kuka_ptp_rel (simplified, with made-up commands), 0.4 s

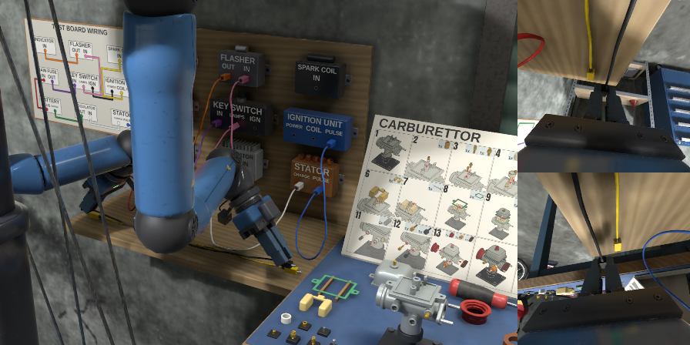R joints -15 -7 102 -39 -103 100, 378 -279 50, -1 -64 -77, 100 -1 0, 12. L joints -22 -6 100 -38 -106 105, 379 237 49, 2 64 -77, -100 2 -1, 12. Torso joints 737. Base. Camera -676 -776 677, 83 44 -36, 47 -88 2

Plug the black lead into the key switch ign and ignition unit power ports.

R: PTP_REL {A1 -1.82, A2 -3.38, A3 13.47, A4 -2.20, A5 -1.09, A6 -10.89}
R: GRIP(0.0)
L: PTP_REL {A1 -5.25, A2 0.83, A3 9.20, A4 -2.15, A5 -3.36, A6 -9.48}
L: GRIP(0.0)
